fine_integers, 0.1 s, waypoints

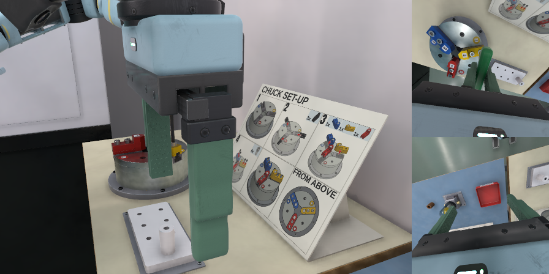R 312 -388 300, 0 0 -100, 0 100 0, 110. L 463 204 249, 1 -1 -100, 16 -99 1, 17. Base. Camera 255 -598 413, 34 89 -31, 93 -36 -2
31214,-38777,29978,11,-31414,-1,11000,46278,20424,24865,31259,2503,89,1739,0,0,0

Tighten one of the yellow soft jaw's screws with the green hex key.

31213,-38760,29988,11,-31414,9,11000,46259,20486,24897,30933,-5263,95,0,2,-37,6
